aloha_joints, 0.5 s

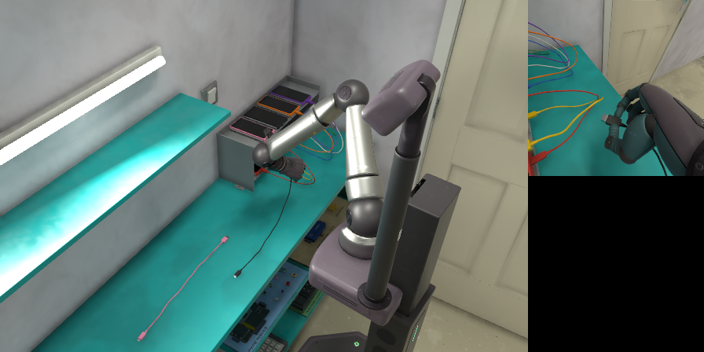R joints 45 51 49 107 97 -84 11, 468 -217 946, 33 -34 -88, -72 -70 0, 4, tips 19 33 106, 19 59 108, 6 45 63, -10 43 56, -22 42 51. Torso joints 725. Base. Camera -342 1022 2165, 46 -61 -64, -79 -61 1
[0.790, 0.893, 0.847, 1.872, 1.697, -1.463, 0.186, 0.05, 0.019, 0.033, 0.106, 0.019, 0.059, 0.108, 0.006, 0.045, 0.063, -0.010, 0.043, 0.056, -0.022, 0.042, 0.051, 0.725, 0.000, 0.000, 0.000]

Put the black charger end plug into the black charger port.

[0.975, 0.809, 0.863, 1.916, 1.429, -1.173, -0.175, 0.00, 0.018, 0.037, 0.103, 0.019, 0.051, 0.103, 0.006, 0.045, 0.063, -0.010, 0.042, 0.056, -0.022, 0.042, 0.051, 0.726, 0.000, 0.000, 0.000]
